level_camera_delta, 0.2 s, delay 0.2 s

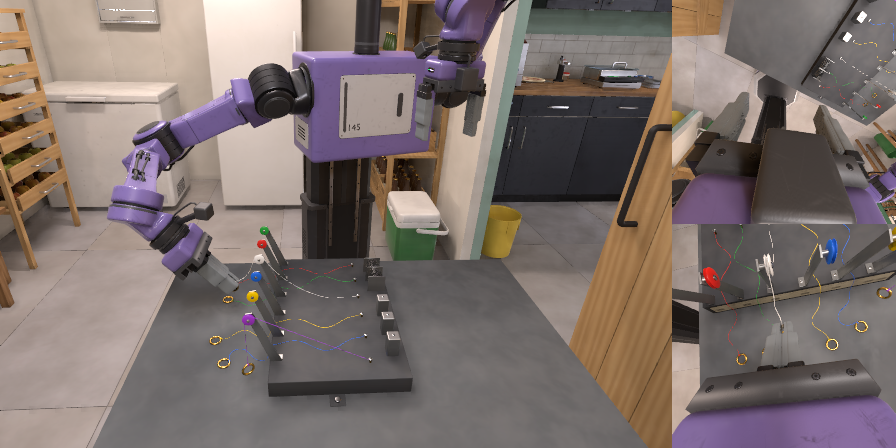R -187 457 655, 67 74 3, 6 -1 -100, 3. L 209 195 783, 0 100 0, -93 0 -36, 94. Base. Camera 1376, 1 45 89, 100 -2 0

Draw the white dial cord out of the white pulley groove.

R486388499493499508497 L500500500 B500500500
